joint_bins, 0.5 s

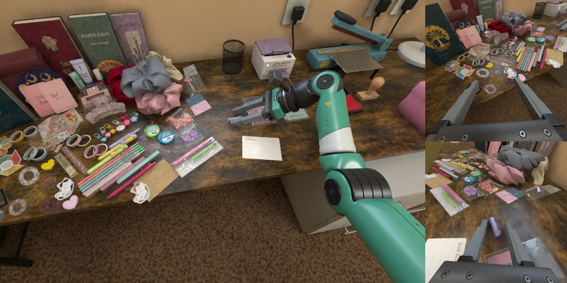R joints 32 57 55 -126 94 -66, 562 -319 15, 56 60 -57, 73 -68 0, 38. L joints 25 61 68 -129 98 -48, 580 268 95, 58 -58 -58, -70 -71 0, 80. Torso joints 70. Base. Camera 260 -39 466, 48 -31 -82, -54 -84 0

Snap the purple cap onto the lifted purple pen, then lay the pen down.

128 127 128 127 128 127 0 128 128 128 128 128 128 255 128 128 128 128
